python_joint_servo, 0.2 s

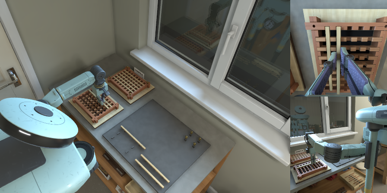R joints -102 98 84 98 82 95 86, 538 415 65, 0 1 -100, -99 -14 0, 9. Torso joints 618. Base. Camera 141 -542 1250, 41 52 -75, 81 -58 4
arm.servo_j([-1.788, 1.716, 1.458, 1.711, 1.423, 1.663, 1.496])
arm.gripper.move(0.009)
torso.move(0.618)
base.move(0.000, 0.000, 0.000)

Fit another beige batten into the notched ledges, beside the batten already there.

arm.servo_j([-1.788, 1.713, 1.460, 1.709, 1.423, 1.662, 1.498])
arm.gripper.move(0.000)
